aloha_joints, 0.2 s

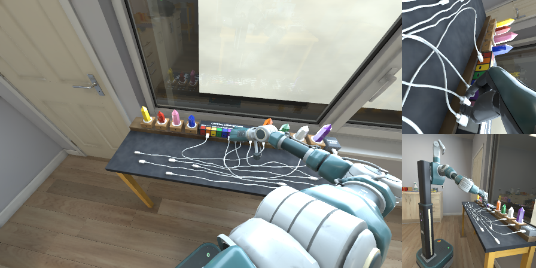R joints -33 62 17 95 82 -30 -68, 430 -502 63, 34 -37 -87, 74 67 0, 5, tips 15 32 125, 16 58 126, 6 45 63, -10 43 56, -22 42 51. Torso joints 774. Base. Head -35 48. Camera 115 -50 694, 55 -38 -74, -57 -82 0
[-0.580, 1.082, 0.301, 1.657, 1.432, -0.519, -1.186, 0.05, 0.015, 0.032, 0.125, 0.016, 0.058, 0.126, 0.006, 0.045, 0.063, -0.010, 0.043, 0.056, -0.022, 0.042, 0.051, 0.774, 0.000, 0.000, 0.000, -0.608, 0.838]

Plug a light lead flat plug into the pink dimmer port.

[-0.558, 1.093, 0.285, 1.638, 1.451, -0.528, -1.209, 0.00, 0.015, 0.049, 0.119, 0.019, 0.041, 0.119, 0.006, 0.045, 0.063, -0.011, 0.043, 0.056, -0.022, 0.042, 0.051, 0.774, 0.000, 0.000, 0.000, -0.608, 0.838]
